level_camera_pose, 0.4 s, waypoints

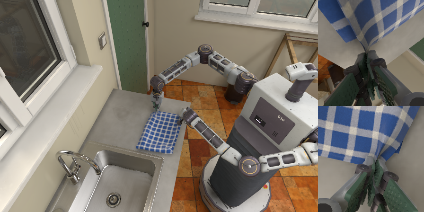R -5 1161 1003, 0 100 -7, -96 2 27, 3. L 177 1141 950, -8 68 73, -90 -37 25, 2. Camera 2090, 1 75 66, 100 -1 0
R499790501500600493404502527003 L544785487492568573410463525002

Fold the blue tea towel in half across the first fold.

R498791501499600493404501527004 L545786488493569572410464525000
